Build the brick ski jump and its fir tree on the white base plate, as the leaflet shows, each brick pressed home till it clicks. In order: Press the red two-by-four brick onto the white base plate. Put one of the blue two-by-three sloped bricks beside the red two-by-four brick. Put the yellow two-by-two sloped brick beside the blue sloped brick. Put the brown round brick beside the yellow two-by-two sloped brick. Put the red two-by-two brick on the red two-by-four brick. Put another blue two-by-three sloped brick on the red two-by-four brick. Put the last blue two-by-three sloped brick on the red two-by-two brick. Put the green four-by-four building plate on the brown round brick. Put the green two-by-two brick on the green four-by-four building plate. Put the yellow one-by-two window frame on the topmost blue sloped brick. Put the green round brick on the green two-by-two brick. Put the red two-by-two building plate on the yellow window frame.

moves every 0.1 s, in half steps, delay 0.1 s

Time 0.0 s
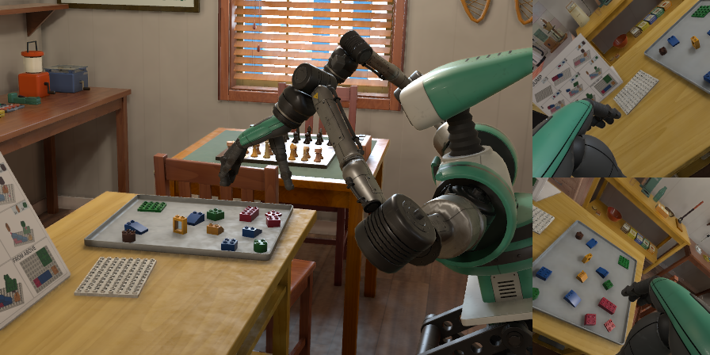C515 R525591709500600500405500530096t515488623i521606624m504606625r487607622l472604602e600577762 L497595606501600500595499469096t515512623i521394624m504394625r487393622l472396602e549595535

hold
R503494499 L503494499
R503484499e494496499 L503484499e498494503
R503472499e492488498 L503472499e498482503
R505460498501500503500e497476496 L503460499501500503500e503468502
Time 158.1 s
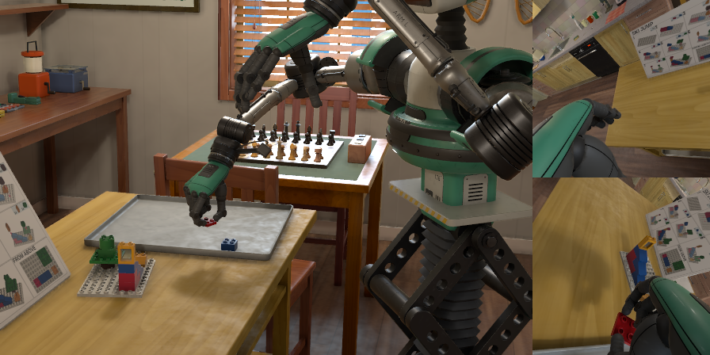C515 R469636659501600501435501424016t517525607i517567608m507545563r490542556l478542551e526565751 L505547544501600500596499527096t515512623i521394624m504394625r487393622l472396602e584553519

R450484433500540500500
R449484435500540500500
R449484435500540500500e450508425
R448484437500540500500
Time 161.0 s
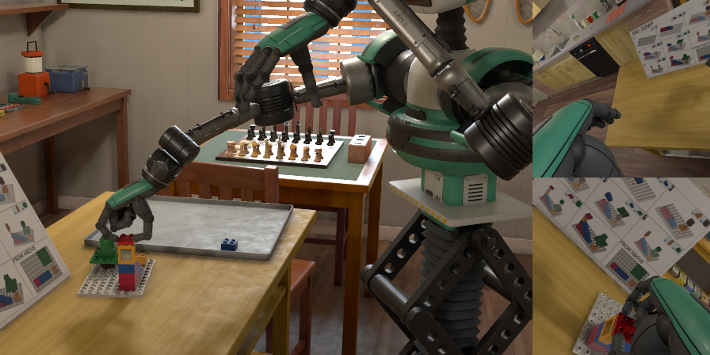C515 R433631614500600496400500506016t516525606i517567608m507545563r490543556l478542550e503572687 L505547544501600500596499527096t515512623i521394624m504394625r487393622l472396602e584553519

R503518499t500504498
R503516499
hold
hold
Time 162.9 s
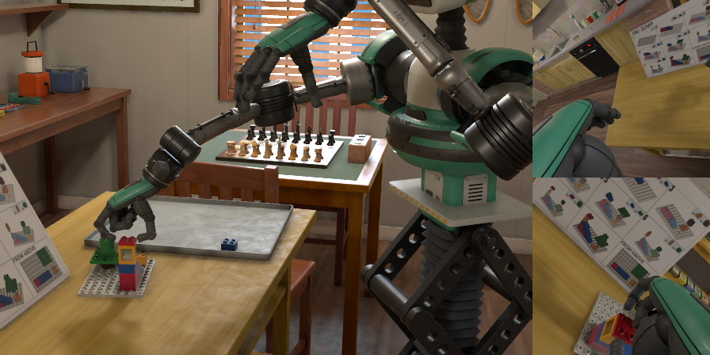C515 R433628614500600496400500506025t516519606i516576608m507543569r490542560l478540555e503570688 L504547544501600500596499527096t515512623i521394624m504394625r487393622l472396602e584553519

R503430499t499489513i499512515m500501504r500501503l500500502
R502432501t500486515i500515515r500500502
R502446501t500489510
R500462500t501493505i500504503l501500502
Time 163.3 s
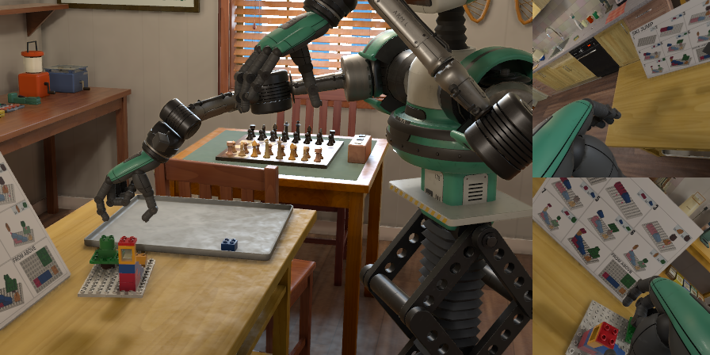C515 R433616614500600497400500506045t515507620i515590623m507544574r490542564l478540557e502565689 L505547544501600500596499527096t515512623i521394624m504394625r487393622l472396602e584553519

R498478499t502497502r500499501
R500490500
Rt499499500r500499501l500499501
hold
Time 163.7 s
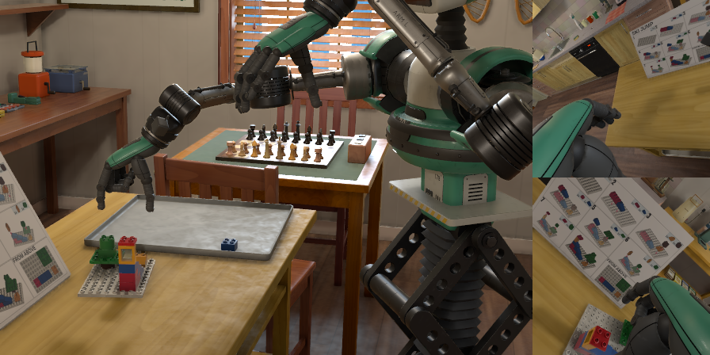C515 R433610614500600497400500506054t517500625i515594626m507544574r490540565l479540559e501563689 L504547544501600500596499527096t515512623i521394624m504394625r487393622l472396602e584553519

hold
R500500500
hold
hold
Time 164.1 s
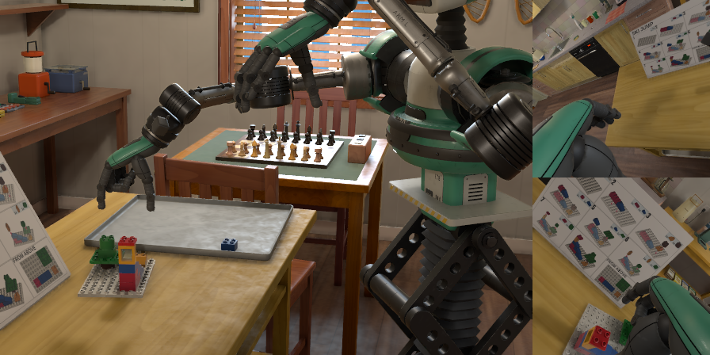C515 R433610614500600497400500506055t515499625i515594626m507544574r490540566l478539560e501563689 L505547544501600500596499527096t515512623i521394624m504394625r487393622l472396602e584553519

hold
hold
hold
hold
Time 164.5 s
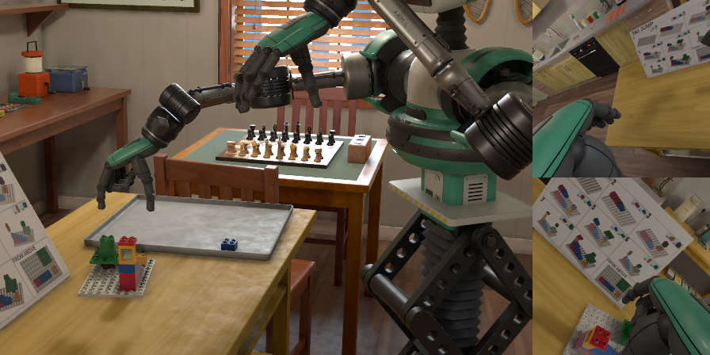C515 R433610614500600497400500506055t515499625i515594626m507544574r490540566l478539560e501563689 L504547544501600500596499527096t515512623i521394624m504394625r487393622l472396602e584553519

done
